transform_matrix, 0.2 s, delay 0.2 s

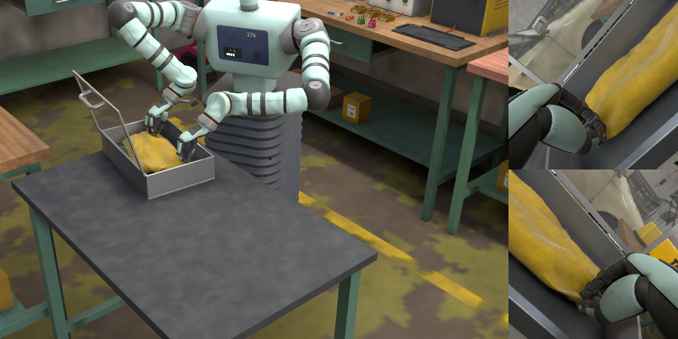R 424 -189 880, 14 -10 -99, 79 -59 17, 0, tips 13 33 104, 19 44 105, 3 44 104. L 548 -19 880, 14 -10 -99, -79 58 -17, 0, tips 13 -36 102, 17 -43 104, 4 -44 104. Base. Camera 2140 785 1865, -81 -30 -50, -35 94 1
right matrix: 0.594 0.792 0.140 0.424 0.805 -0.586 -0.098 -0.189 0.005 0.171 -0.985 0.880; gripper: 0.000; thumb: 0.013 0.033 0.104; index: 0.019 0.044 0.105; middle: 0.003 0.044 0.104
left matrix: -0.591 -0.794 0.142 0.548 -0.807 0.583 -0.097 -0.019 -0.006 -0.172 -0.985 0.880; gripper: 0.000; thumb: 0.013 -0.036 0.102; index: 0.017 -0.043 0.104; middle: 0.004 -0.044 0.104
base: 0.000 0.000 0.000

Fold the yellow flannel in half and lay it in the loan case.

right matrix: 0.594 0.792 0.141 0.424 0.805 -0.586 -0.098 -0.190 0.005 0.171 -0.985 0.880; thumb: 0.014 0.042 0.101; index: 0.017 0.037 0.102; middle: 0.004 0.042 0.103
left matrix: -0.591 -0.794 0.142 0.548 -0.807 0.583 -0.097 -0.021 -0.005 -0.172 -0.985 0.880; thumb: 0.014 -0.040 0.101; index: 0.017 -0.039 0.102; middle: 0.004 -0.044 0.103
